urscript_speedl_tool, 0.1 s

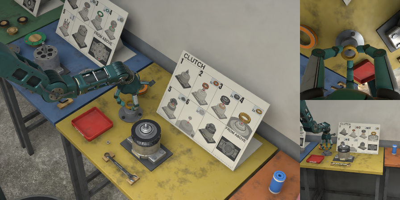R -82 1292 1219, 0 100 -1, -52 -1 -85, 41, tips 0 -29 152, 24 14 152, -25 14 152. Camera 2177, 0 72 69, 100 0 0

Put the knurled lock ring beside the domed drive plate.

speedl(in_tool([0.002, -0.005, 0.052, 0.00, 0.00, 0.00]), a=5)
rq_move(210)
set_thumb([0.000, 0.000, 0.000])
set_index([0.000, 0.000, 0.000])
set_middle([0.000, 0.000, 0.000])
